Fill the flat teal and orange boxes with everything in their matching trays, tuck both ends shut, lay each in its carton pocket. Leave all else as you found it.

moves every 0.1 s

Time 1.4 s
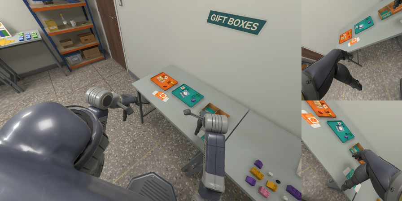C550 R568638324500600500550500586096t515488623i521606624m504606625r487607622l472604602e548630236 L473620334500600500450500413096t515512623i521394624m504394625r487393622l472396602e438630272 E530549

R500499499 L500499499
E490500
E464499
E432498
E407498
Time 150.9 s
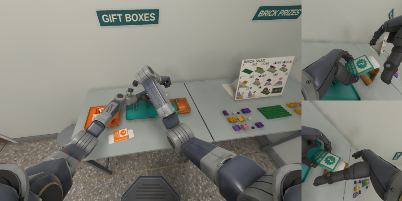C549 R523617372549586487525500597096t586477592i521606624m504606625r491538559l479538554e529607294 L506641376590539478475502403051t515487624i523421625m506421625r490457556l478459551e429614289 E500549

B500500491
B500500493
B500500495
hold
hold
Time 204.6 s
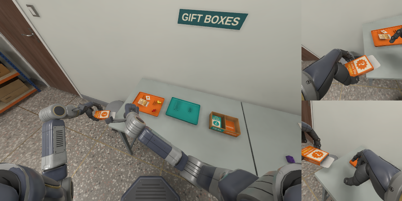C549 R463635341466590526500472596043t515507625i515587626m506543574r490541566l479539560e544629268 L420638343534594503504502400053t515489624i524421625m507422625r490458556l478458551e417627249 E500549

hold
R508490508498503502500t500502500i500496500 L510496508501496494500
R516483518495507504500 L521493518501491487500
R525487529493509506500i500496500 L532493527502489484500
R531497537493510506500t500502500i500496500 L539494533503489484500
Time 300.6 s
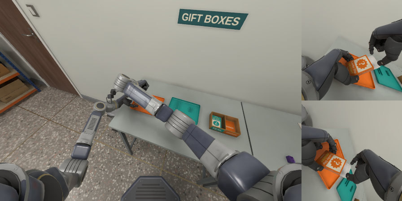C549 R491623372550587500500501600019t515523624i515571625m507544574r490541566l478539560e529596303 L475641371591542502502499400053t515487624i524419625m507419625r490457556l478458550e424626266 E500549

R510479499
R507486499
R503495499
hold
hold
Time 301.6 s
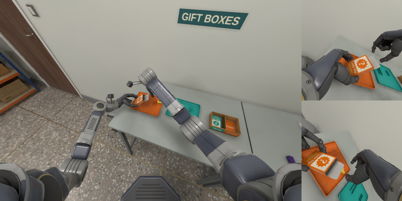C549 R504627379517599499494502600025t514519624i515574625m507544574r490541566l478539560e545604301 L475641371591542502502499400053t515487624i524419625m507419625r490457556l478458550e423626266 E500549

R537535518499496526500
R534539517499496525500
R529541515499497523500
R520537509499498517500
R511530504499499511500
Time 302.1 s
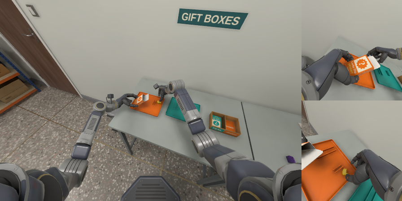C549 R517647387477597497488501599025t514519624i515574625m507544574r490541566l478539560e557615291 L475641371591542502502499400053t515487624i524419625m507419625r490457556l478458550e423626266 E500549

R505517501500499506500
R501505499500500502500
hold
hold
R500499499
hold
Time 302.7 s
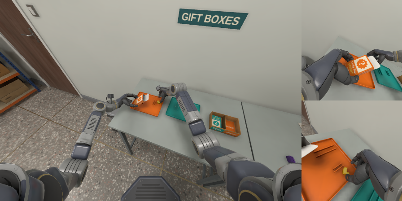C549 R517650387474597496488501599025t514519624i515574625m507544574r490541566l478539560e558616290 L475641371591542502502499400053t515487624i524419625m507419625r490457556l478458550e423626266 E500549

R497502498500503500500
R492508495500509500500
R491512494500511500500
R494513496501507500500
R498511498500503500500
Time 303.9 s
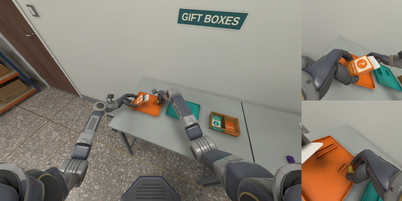C549 R514656386474597500501501600015t515526625i515568625m507544574r490541566l478539560e555619287 L475641371591542502502499400053t515487624i524419625m507419625r490457556l478458550e423626266 E500549

Rt500505499i500496499m500500499r500500499l501500499
Rt500504499i500497499m500500497r500500497l501500497
Rt500505499i501496499 L500499499
Rm500500497r500500497
Rm500500497r500501498l500501498
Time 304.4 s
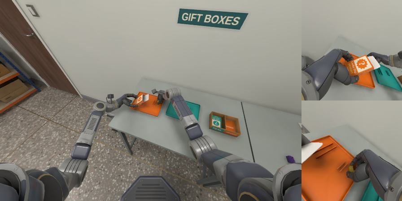C549 R514656386474597500501501600010t515529624i515565625m507544571r490540563l479539557e555619287 L475641371591542502502499400053t515487624i524419625m507419625r490457556l478458550e423626266 E500549

Ri500496499r500501498
hold
hold
hold
R498484498500500496500
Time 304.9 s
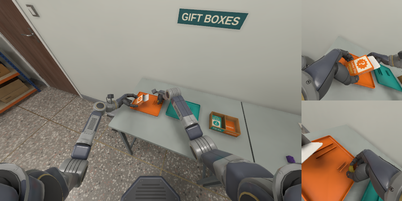C549 R514656386474597500501501600010t515529624i515565625m507544569r490541561l479540555e555619287 L475641371591542502502499400053t515487624i524419625m507419625r490457556l478458550e423626266 E500549

R495467496500500491500
R490454493501500488500
R486450489500499485500
R483448487500499482500e489477524
R480450486500500481500
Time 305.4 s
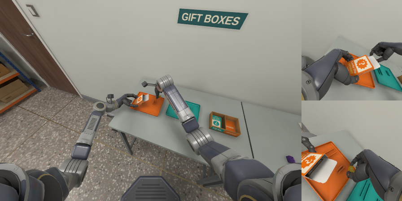C549 R509634381498600500500500600010t515529624i515565625m507544569r490541561l479540555e551612294 L475641371591542502502499400053t515487624i524419625m507419625r490457556l478458550e423626266 E500549

R477453484500500479500
R474457482499500477500
R471467482499500476500
R470481483500500476500
R477500487500499481500
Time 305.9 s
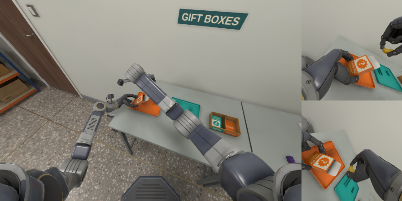C549 R496614373539592500500500600010t515529624i515565625m507544569r490541561l479540555e536597304 L475641371591542502502499400053t515487624i524419625m507419625r490457556l478458550e423626266 E500549

R485513493500499487500
R494512497500500494500
R499504498
hold
hold
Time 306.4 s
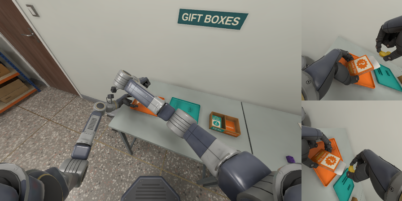C549 R493618371550587500500500600010t515529624i515565625m507544569r490541561l479540555e530595304 L475641371591542502502499400053t515487624i524419625m507419625r490457556l478458550e423626266 E500549

R498507500
R496515500
R496516500
R496514499
R495512499
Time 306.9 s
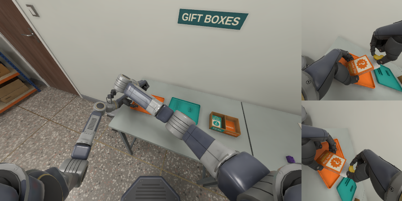C549 R490625371550587500500500600010t515529624i515565625m507544569r490541561l479540555e529597302 L475641371591542502502499400053t515487624i524419625m507419625r490457556l478458550e424626266 E500549

R495509498
R496504499
R499501499
hold
hold
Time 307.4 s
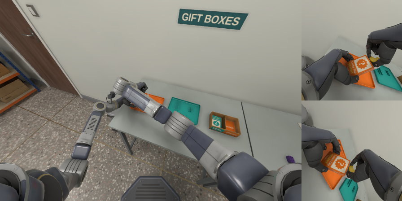C549 R489627371550587500500500600010t515529624i515565625m507544569r490541561l479540555e528597302 L475641371591542502502499400053t515487624i524419625m507419625r490457556l478458550e424626266 E500549

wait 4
Rt500502500i500498500
Rt499500500i500499500
Rt500499500i500501500
Rt500497500i500503500
Rt500496500i500504500
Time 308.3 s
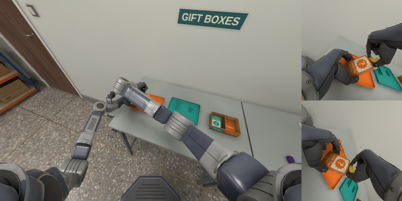C549 R489627371550587500500500600014t515527625i515567625m507544569r490541561l479540555e528597302 L475641371591542502502499400053t515487624i524419625m507419625r490457556l478458550e424626266 E500549

Rt500493500i500507500m500500501r500500501l500500501
Ri500505500m500500502r500500502l500500502
Rr500499503l500499503
Rm499500504r500499503
hold
Rr500500502l500500501
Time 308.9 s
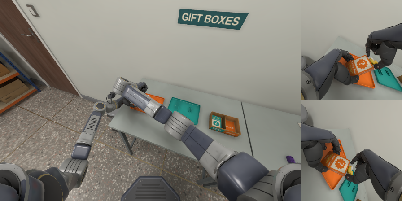C549 R489627371550587500500500600023t514521625i515573625m506543573r491540565l478539559e528597302 L475641371591542502502499400053t515487624i524419625m507419625r490457556l478458550e424626266 E500549

Rm500500501
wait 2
R502498498
R503496498
R505492499
R507487499
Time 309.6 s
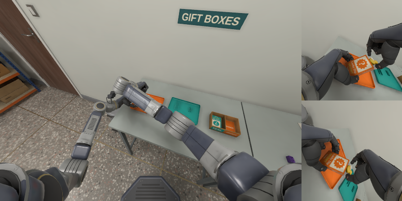C549 R490626371550587500500500600023t514521625i515573625m506543574r491540566l478539559e529597302 L475641371591542502502499400053t515487624i524419625m507419625r490457556l478458550e424626266 E500549

R509482499
R510478499
R508482499
R504491499
hold
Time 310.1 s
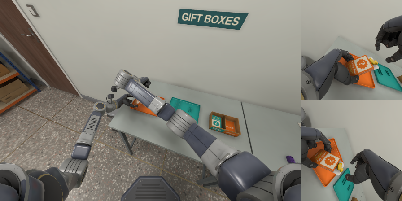C549 R493618371549587500500500600023t514521625i515573625m506543574r491540566l478539559e531595304 L475641371591542502502499400053t515487624i524419625m507419625r490457556l478458550e423626266 E500549

hold
hold
R499490499 L501497499500500495500
R497480499 L500495499500500489500
R496476498 L500494499500500487500
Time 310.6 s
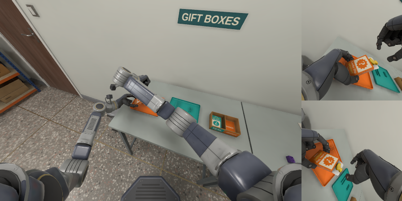C549 R492614371550587500500500600023t514521625i515573625m506543574r491540566l478539559e529593304 L475640371594535502502499400053t515487624i524419625m507419625r490457556l478458550e424626266 E500549

R495477498 L500494499500500488500
R495477499e494483506 L500494499500500488500
R496477499 L501494499500499487500
R496477499 L501494498500500487500
R496479499 L501494499500500488500
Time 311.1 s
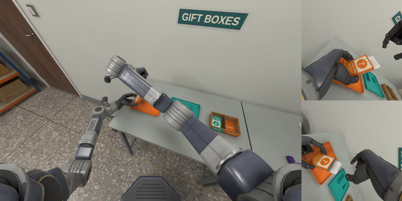C549 R489601371550587500500500600023t514521625i515573625m506543574r491540566l478539559e526585307 L475636371599511502502499400053t515487624i524419625m507419625r490457556l478458550e427627266 E500549

R498486499 L501494499500500488500
L501495499500500488500
L501497499500500493500
hold
hold
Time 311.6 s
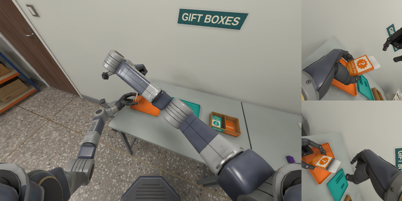C549 R488598371550587500500500600023t514521625i515573625m506543574r491540566l478539559e525583307 L475634371600496502502498400053t515487624i524419625m507419625r490457556l478458550e429627267 E500549

hold
Lt502489499i498507499
hold
L502498498
hold
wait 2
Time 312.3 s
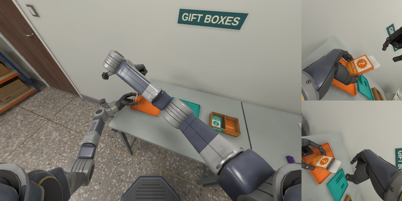C549 R488598371550587500500500600023t514521625i515573625m506543574r491540566l478539559e525583307 L475634371600496502502498400053t516487625i523420625m506419625r490457556l478458550e429627266 E500549

Rt514483500i505514501m500497503r499498494l501499495
Rt513478501i505515501m499502508
Rt512473498i504513500m499503509r500498494 Lt500489499i500506500
Rt512473494i502508500m499504509
Rt513475491i501506500m500505509
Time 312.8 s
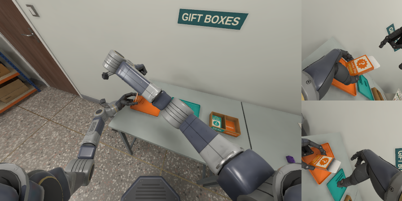C549 R488598371550587500500500600067t533486622i520591626m505545585r490538559l479538554e525583307 L475634371600496502502498400053t516487624i523419625m506419625r490457556l478458550e429627266 E500549

Rt513480489m500505509
Rt514488491i500504500m500506509
Rt513493493i500504500m500507508
Rt511497495i500504500m500508508
Rt514497492i500505499m500508508
